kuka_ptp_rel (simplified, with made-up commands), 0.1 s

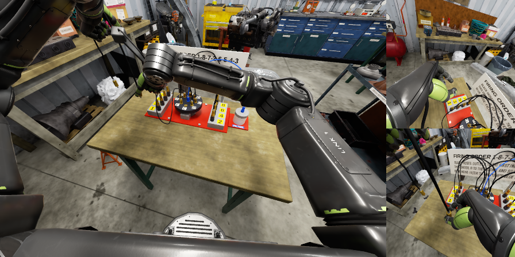R joints 92 -2 -77 86 53 -72 113, 498 223 302, 1 67 -74, 99 -13 -10, 2, tips 15 34 124, 16 57 126, 7 44 69, -10 40 61, -21 40 55. L joints 105 44 -68 97 46 -106 129, 593 283 463, 73 -19 -65, -22 -97 4, 6, tips 15 -32 124, 15 -63 125, 6 -43 73, -10 -41 65, -21 -39 58. Torso joints 457. Base. Head 3 49. Camera 102 7 572, 65 4 -76, 6 -100 0

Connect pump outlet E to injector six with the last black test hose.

R: PTP_REL {A1 0.48, A2 0.11, A3 -1.38, A4 0.02, A5 0.30, A6 1.08, A7 0.86}
R: GRIP(0.0)
R: SET_thumb({thumb_x 0.5, thumb_y 5.4, thumb_z -2.4})
R: SET_index({index_x 0.8, index_y -4.8, index_z -2.4})
R: SET_middle({middle_x 0.0, middle_y 0.0, middle_z -0.9})
L: PTP_REL {A1 -0.55, A2 0.56, A3 -0.05, A4 0.65, A5 -0.13, A6 0.31, A7 0.29}
L: GRIP(0.0)
L: SET_thumb({thumb_x 0.5, thumb_y -5.5, thumb_z -1.5})
L: SET_index({index_x 1.0, index_y 5.5, index_z -2.0})
L: SET_middle({middle_x 0.5, middle_y 0.2, middle_z -1.5})
L: SET_ring({ring_x 0.2, ring_y 0.0, ring_z -1.0})
